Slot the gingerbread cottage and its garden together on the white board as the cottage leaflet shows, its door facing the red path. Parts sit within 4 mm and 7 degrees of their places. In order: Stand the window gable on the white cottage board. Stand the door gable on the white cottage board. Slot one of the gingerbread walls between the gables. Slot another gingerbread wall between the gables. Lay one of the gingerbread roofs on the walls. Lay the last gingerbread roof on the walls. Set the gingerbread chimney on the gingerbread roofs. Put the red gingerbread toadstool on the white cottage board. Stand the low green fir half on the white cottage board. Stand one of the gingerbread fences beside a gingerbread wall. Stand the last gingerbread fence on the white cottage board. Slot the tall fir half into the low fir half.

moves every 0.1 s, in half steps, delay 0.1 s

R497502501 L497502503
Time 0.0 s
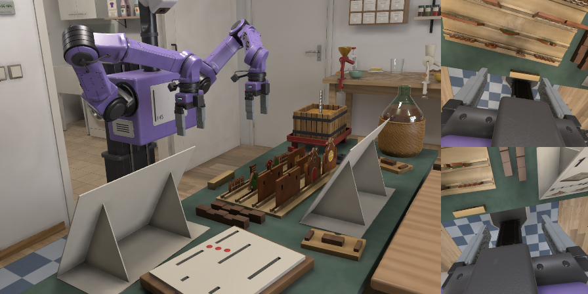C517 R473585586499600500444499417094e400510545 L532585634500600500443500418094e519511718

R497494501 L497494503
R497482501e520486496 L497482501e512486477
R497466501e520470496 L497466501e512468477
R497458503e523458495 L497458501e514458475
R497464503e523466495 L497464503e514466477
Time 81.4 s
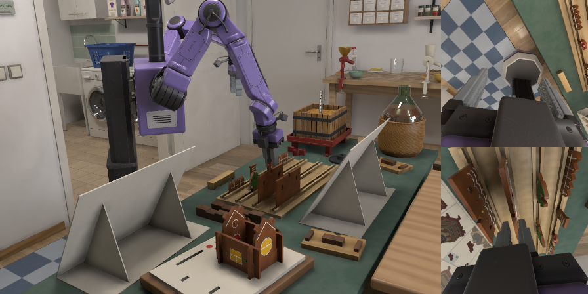C517 R541618594515597520420500561017e488491610 L515578720500600499519499402094e443507776

hold
hold
R499500508
R499498510
R500498513
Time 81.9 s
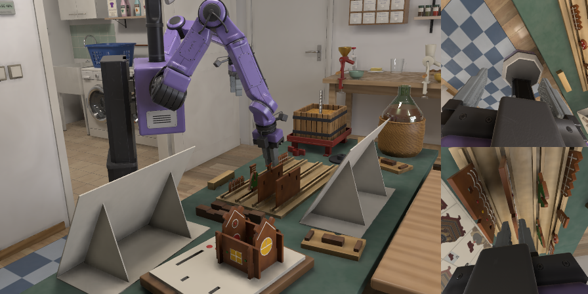C517 R541618594515597520420500561017e488491610 L515578720500600499519499402094e443507776

hold
hold
hold
hold
R501512509
R503524511
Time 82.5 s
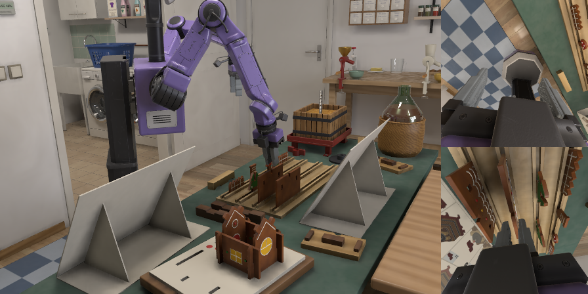C517 R542618595515597520420500560017e488491610 L515578720500600499519499402094e443507776

R504536514501502498500
R504538514
R504534514
R502528513
R501518511
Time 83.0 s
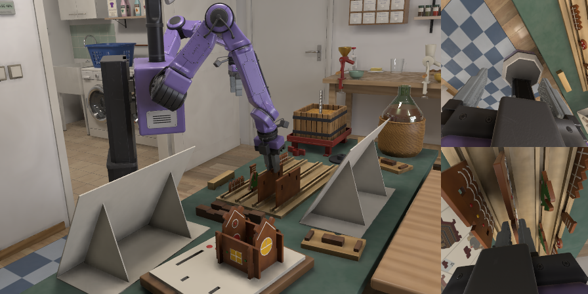C517 R543626596516597520421500561017e494495607 L515578720500600499519499402094e443507776

hold
hold
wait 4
R496500505
hold
hold
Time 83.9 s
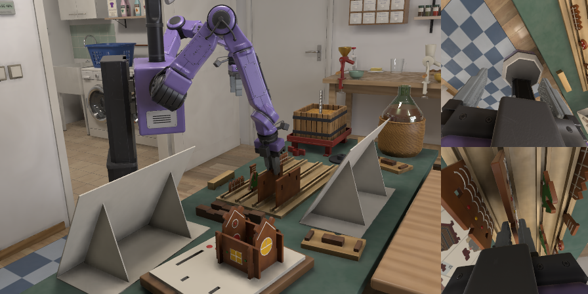C517 R543627597516597520421500561017e495496605 L515578720500600499519499402094e443507776

hold
hold
R498500506502500501491
hold
hold
R498500508501500498500
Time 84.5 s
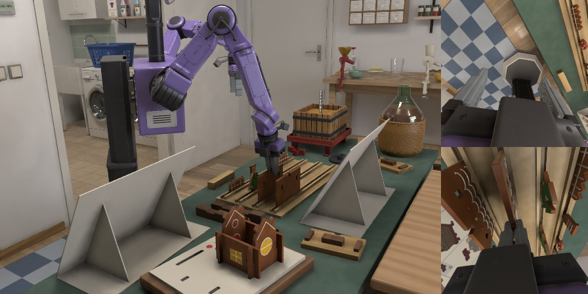C517 R543627596515597520421500561008e495496605 L515578720500600499519499402094e443507776

hold
hold
hold
R498486506
R498468506
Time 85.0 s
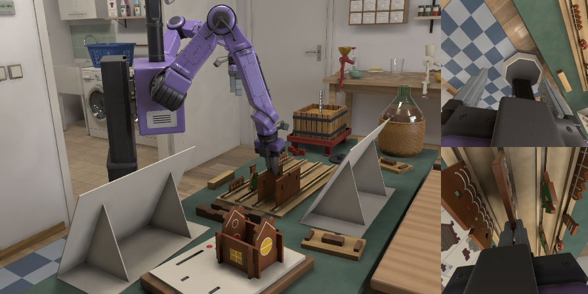C517 R543627596516597520421500561008e495496605 L515578720500600499519499402094e443507776

R498448508502506501500
R498432508505512504500
R498410508508522507500
R498390506510528509500e476488530
R503378499513534513500e477490520
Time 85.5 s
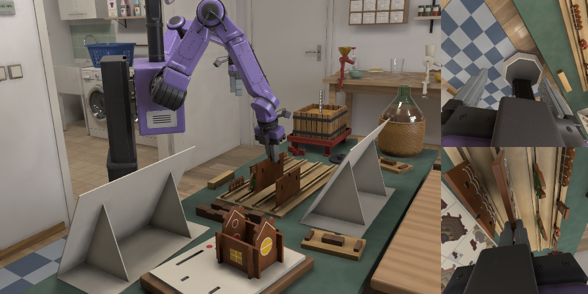C517 R543614596515596522426496568008e487491612 L515578720500600499519499402094e443507776

R508378488515538513500
R518394470517542512500
R529416449517542512500
R542450423518542510500
R548478404518540510500
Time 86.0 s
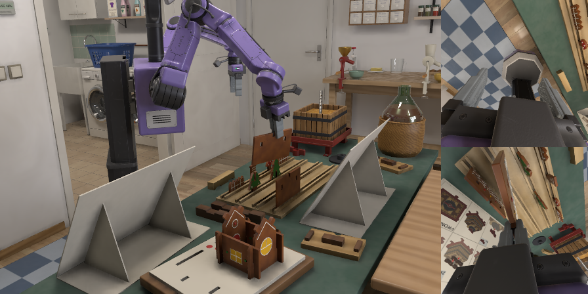C517 R546592591514595527448484584008e476486617 L515578720500600499519499402094e443507776

R542500390518540508500
R532510382519540506500e600556366
R512514380518540504500
R495516381518540504500
R476516385518542502500
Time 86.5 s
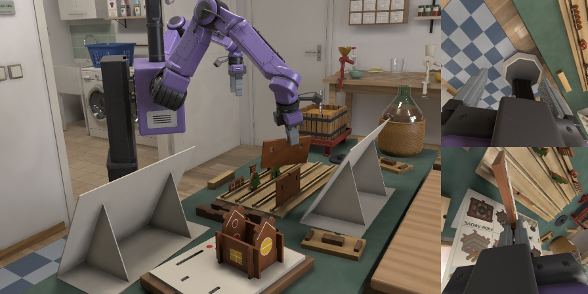C517 R555591564518591537479467592008e487490599 L515578720500600499519499402094e442507776

R463516387518542502500
R454514390519542500500
R451514392519542500500
R450514394520542498500e513570376
R449516391520542498500
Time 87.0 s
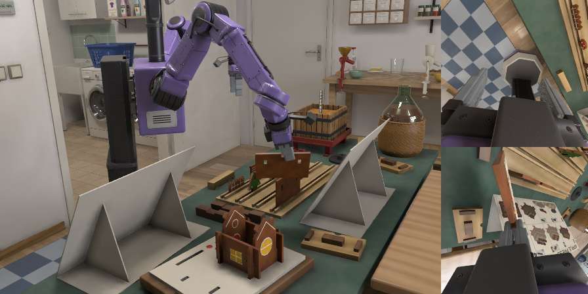C517 R547595538530585542509453588008e486494579 L515578720500600499519499402094e443507776

R449516391518540495500
R449516393518540495500e510590390
R448518395518542495500e511596396
R448518395519542494500e513604401
R448518395517542493500e496606396
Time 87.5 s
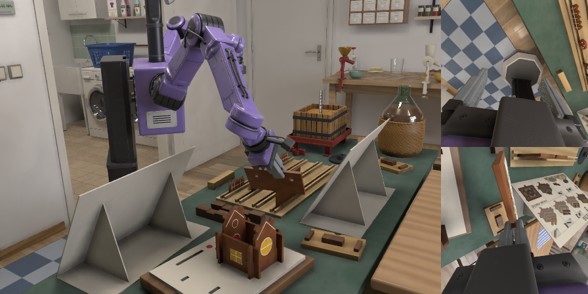C517 R537598512547578542534440573008e483502562 L515578720500600499519499402094e442507776

R447522397518540491500e491612398
R447532405516538490500e485618403
R446542419515532492500e481620410
R454546447512524495500e480612424
R464542474508514496500e488600439
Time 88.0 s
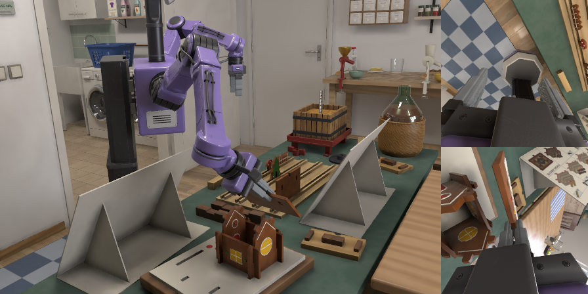C517 R526603489563569535547430554008e480515547 L515578720500600499519499402094e442507776

R478530497
R486518510504502501500
R492512518
hold
hold
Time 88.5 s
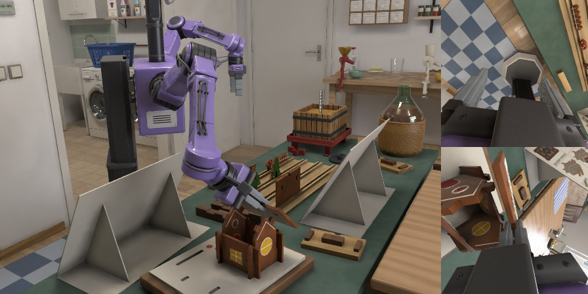C517 R524607484565568532549429551008e478520543 L515578720500600499519499402094e442507776

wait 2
R488516519
R484522516504500501500
R481526515
R482524517
hold
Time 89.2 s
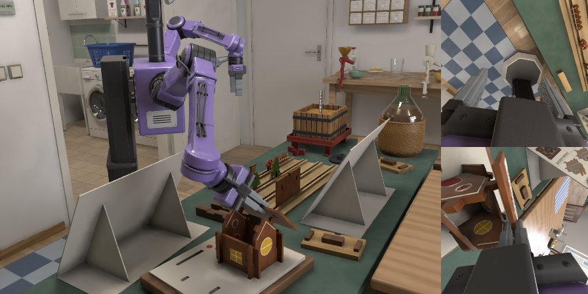C517 R523608483566569531549430552008e478522542 L515578720500600499519499402094e442507776

hold
hold
R487518521508500502500
R484524518
R482528517
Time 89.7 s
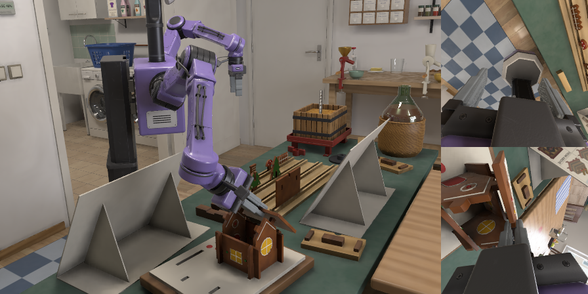C517 R522609482566569531549430552008e478522542 L515578720500600499519499402094e442507776

R481526519
R485522520
hold
R489516526
hold
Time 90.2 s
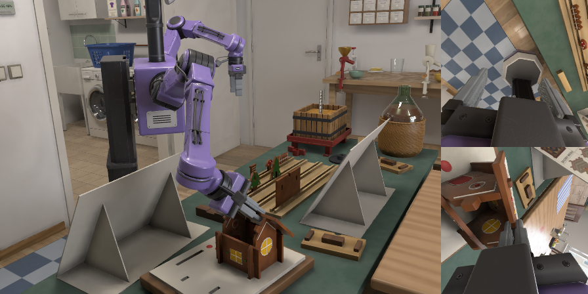C517 R521611481566569531549430551008e477525540 L515578720500600499519499402094e443507776

hold
hold
R491516527506500502509
hold
hold
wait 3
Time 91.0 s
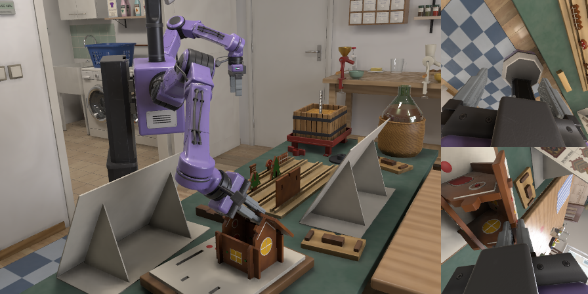C517 R521611481566568531549429551017e477525540 L515578720500600499519499402094e443507776

hold
hold
hold
hold
hold
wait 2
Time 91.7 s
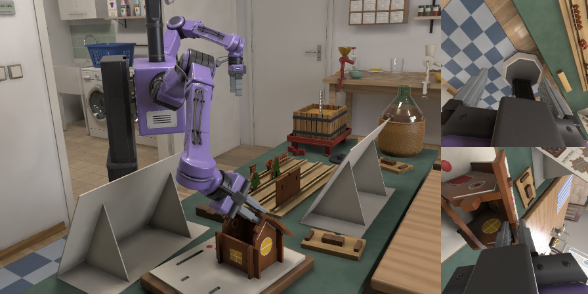C517 R521611481566569531549430552017e477525540 L515578720500600499519499402094e442507776

R489514526
hold
R489514526508500502500
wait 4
R491514527e484556472
Re476554469
R489512526
R477500520506498502500
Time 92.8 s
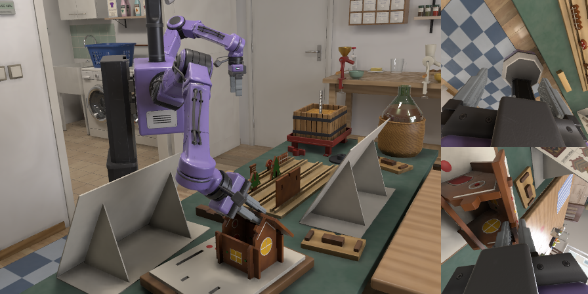C517 R521611481566568531549429551017e475524540 L515578720500600499519499402094e443507776

R465484518505494504500
R452466524504486508500
R450458538503476511500
R471464570499468515500
R497476600497462516500
